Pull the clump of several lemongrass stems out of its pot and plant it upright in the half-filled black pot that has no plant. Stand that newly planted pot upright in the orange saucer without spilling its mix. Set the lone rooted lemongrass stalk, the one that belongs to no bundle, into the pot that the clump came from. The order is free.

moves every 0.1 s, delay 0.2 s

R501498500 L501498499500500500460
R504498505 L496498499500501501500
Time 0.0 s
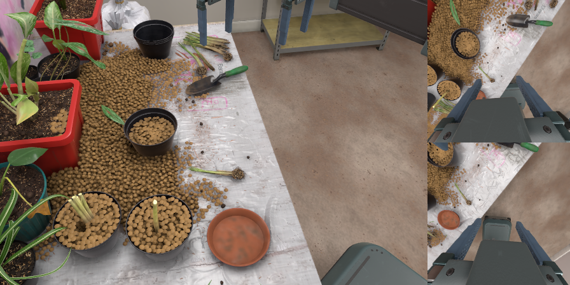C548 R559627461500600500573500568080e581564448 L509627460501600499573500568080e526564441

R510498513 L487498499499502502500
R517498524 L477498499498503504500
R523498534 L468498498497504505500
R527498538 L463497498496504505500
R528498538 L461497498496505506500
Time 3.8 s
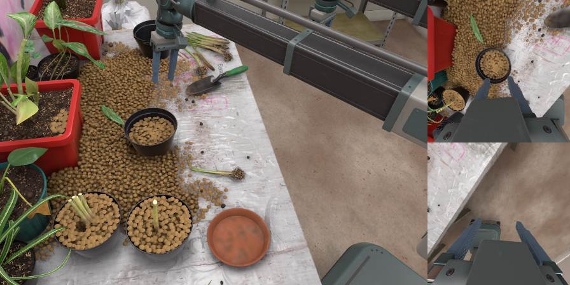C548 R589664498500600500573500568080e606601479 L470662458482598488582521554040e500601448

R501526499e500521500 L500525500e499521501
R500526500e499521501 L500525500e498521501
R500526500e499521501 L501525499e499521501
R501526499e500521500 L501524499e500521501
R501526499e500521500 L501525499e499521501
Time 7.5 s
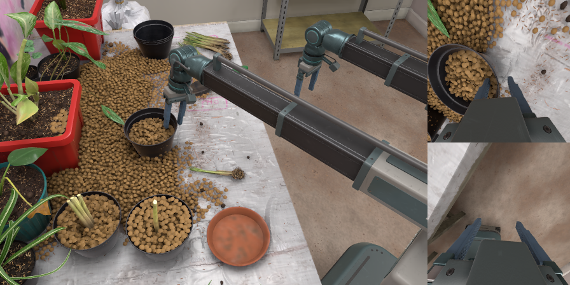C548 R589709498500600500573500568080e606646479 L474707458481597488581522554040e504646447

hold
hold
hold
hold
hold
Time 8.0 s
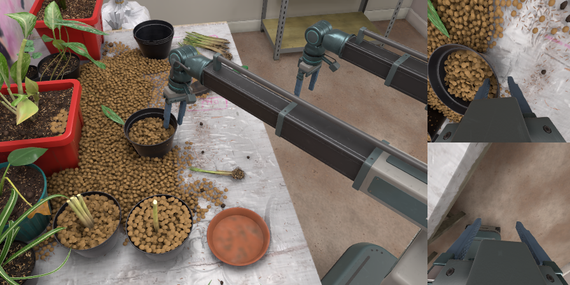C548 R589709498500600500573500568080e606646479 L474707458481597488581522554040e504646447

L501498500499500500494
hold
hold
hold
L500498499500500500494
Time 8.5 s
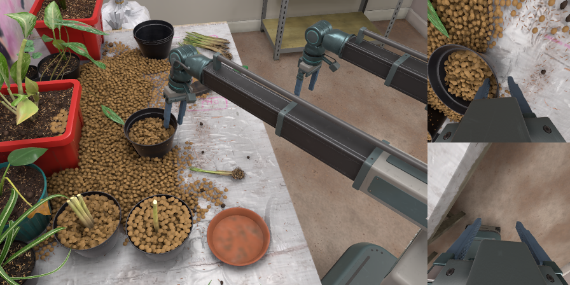C548 R589709498500600500573500568080e606646479 L474707458481597487581523553040e504646448

hold
L501498499501500500494
hold
L501498499500500500494
L500498500
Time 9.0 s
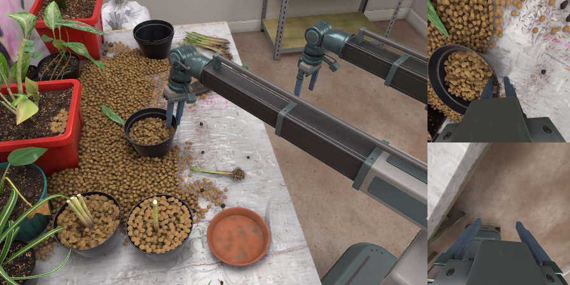C548 R589709498500600500573500568080e606646479 L474707458482597487581522554022e503646448

L500498500500500501494
hold
L501498500500500500497
L501498500
L501498500500500500497
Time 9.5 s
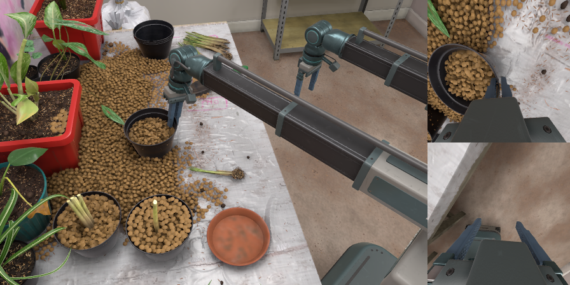C548 R589709498500600500573500568080e606646479 L474707457481597487581523554010e504646448

hold
hold
hold
hold
hold
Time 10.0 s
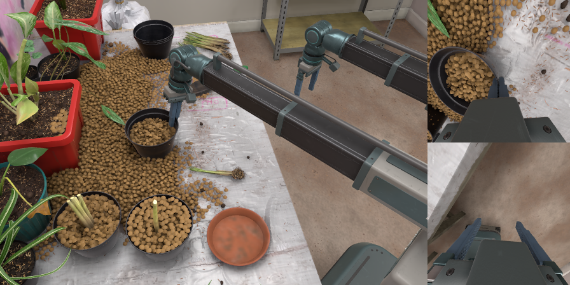C548 R589709498500600500573500568080e606646479 L474707458481597487581523553001e504646448

hold
L501497499
R500493499e500494500 L501492499e500494499
R500484499e500486500 L501484499501500500500e500486499
R501476499e500480501 L500475499e500480500
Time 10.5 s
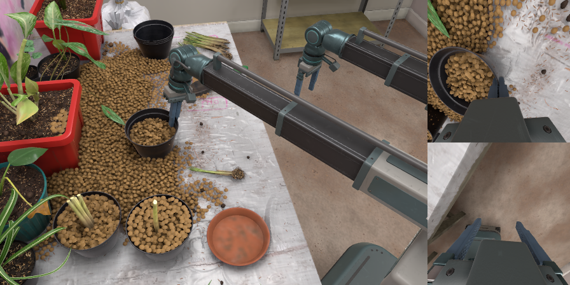C548 R589708498500600500573500568080e606645479 L474707458481597487582523553001e504645448

R501472500e500478501 L500471499500500501504e502478502
R501472500e500478501 L501470500e502478503
R501474500e500479501 L501472500e501479502
R501479499e500481500 L500478499e498481500
R501488499e499490500 L500487499e498490500
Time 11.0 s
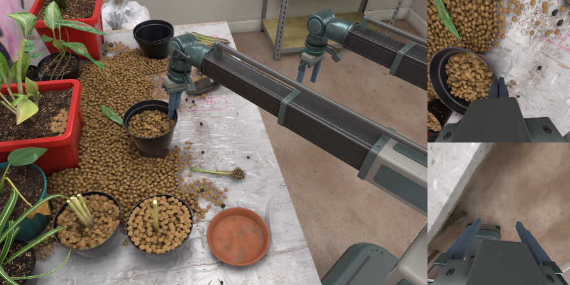C548 R589697498500600500573500568080e606633479 L474695458481597487581523553001e504633448

hold
hold
hold
hold
hold
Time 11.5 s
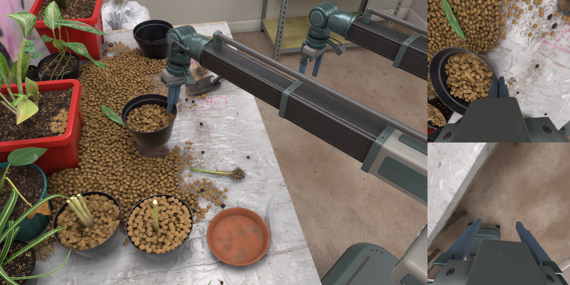C548 R589693498500600500573500568080e606630479 L474692458481597488582522553001e504630448

hold
hold
hold
hold
hold
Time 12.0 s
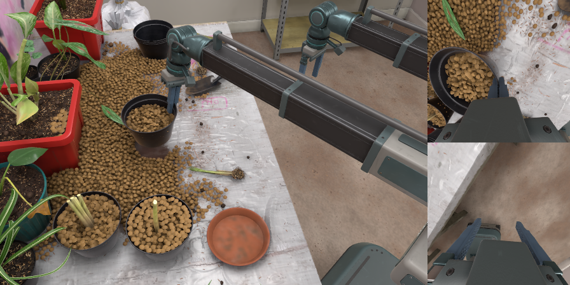C548 R589693498500600500573500568080e606630479 L474692458481597488582522553001e504630448

hold
hold
hold
hold
hold
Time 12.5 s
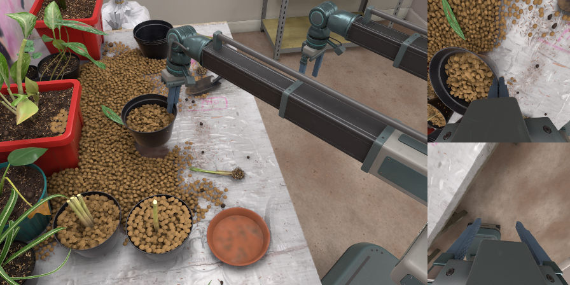C548 R589693498500600500573500568080e606630479 L474692458481597488582522553001e504630448

L506497495499499501500
L513497489
L520497483500498501500
L526497477500496501500
L534497470500496501500
L540497465499495500500
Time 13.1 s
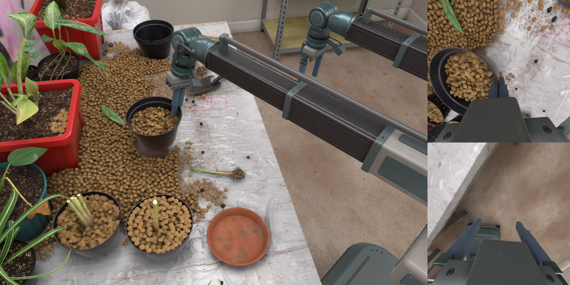C548 R589693498500600500573500568080e606630479 L480692452481597487580523556001e512630441

L542497463499495500500
L541497463500495501500
L540497461500494501500
L537497459499494500500
L534497457499495500500
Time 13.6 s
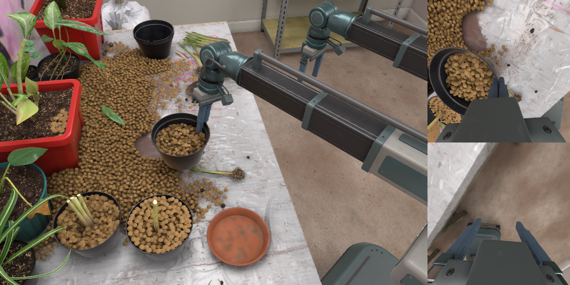C548 R589693498500600500573500568080e606630479 L500691435482597486575523562001e529630426

L532498455500495500500
L529497452500495501500
L527497451499495501500
L525497450499494500500
L523498451499494500500
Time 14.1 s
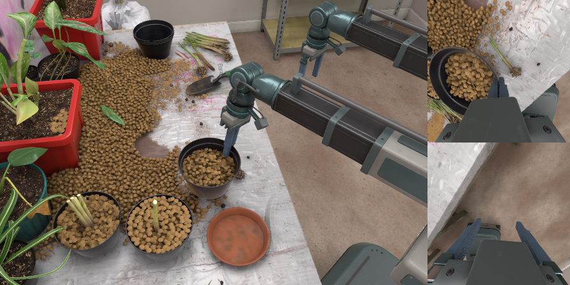C548 R589693498500600500573500568080e606630479 L518691410484597484568523570001e547630403

L520498456499495500500
L517498463499496501500
L513498470499497501500
L511498475499498500500
L508498482
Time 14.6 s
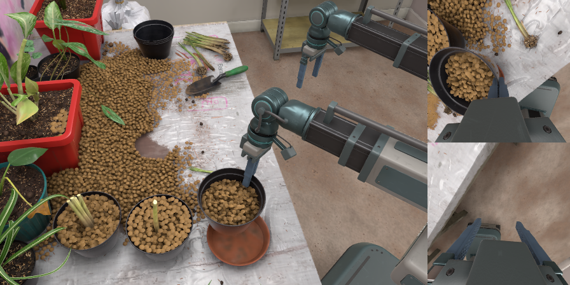C548 R589693498500600500573500568080e606630479 L530691386486597482561523576001e559630381

L506498488499499501500
hold
L501498498
hold
hold
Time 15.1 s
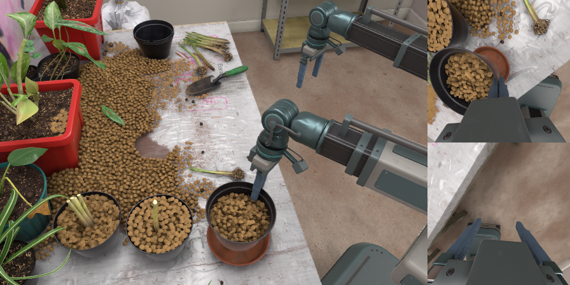C548 R589693498500600500573500568080e606630479 L534691377486597482559523578001e563630374

hold
hold
L501498499
hold
hold
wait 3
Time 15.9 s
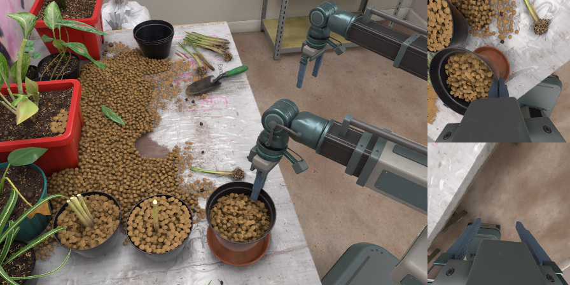C548 R589693498500600500573500568080e606630479 L533691377486597481559523578001e563630374

hold
hold
hold
hold
hold
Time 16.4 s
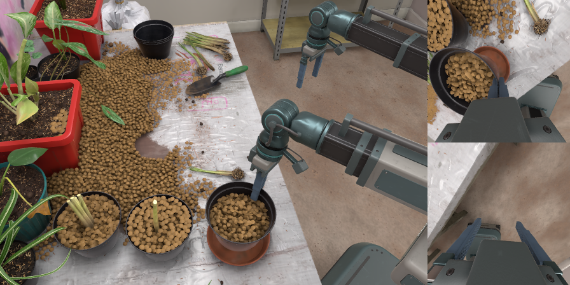C548 R589693498500600500573500568080e606630479 L533691377486597481559523578001e563630374

hold
hold
hold
hold
hold
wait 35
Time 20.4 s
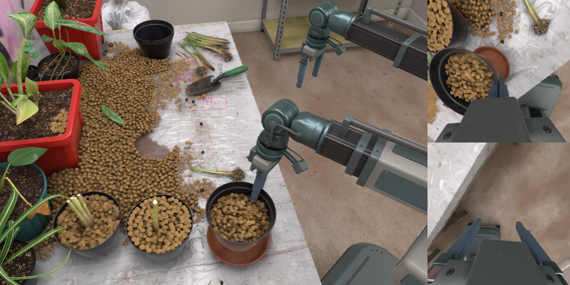C548 R589693498500600500573500568080e606630479 L533691377486597481559523578001e563630374

hold
L502498503
L504498506
L503498504
hold
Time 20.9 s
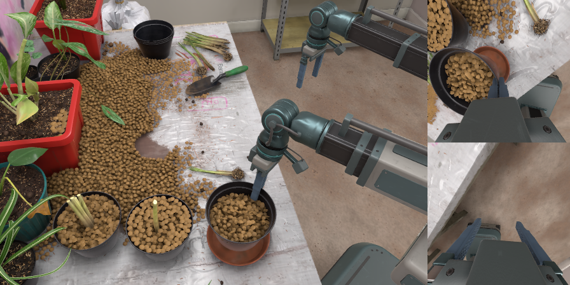C548 R589693498500600500573500568080e606630479 L534691378486597481559523578001e563630375

hold
hold
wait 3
R500499500 L501499500
R500504500e500506500 L501504500e499506500
R501513499e500514500 L501512499e499514500
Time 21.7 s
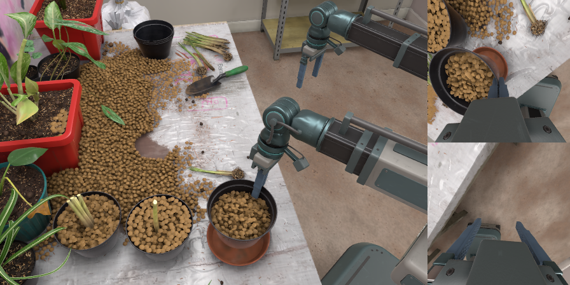C548 R589693498500600500573500568080e606630479 L534691378486597481559523578001e563630375

R501520499e500520500 L501519499e499520499
R501523500e500522500 L500523499e499522499
R501523500e500522500 L500522500e499522500
R501519499e500520500 L501518500e500520501
R501511499e500513500 L501510499e500513500
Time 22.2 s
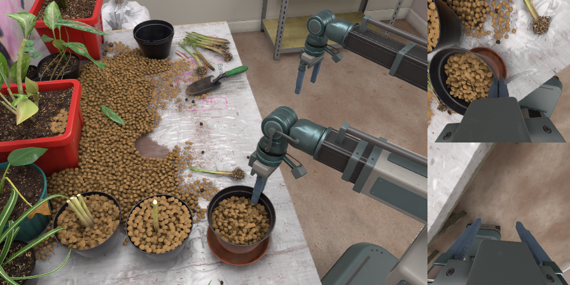C548 R589702499500600500573500568080e606641480 L534701378486597482559523578001e563641375

hold
hold
R500498500
L501498500500500500490
hold
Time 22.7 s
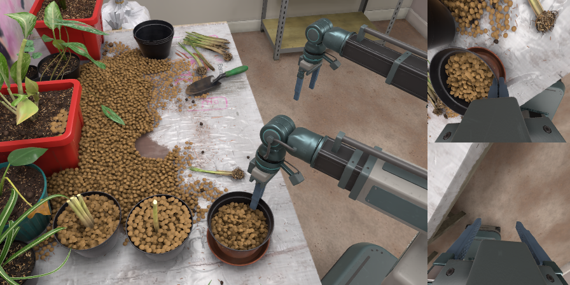C548 R589707498500600500573500568080e606644479 L534705378486597481559524578001e563644375

hold
hold
hold
hold
hold
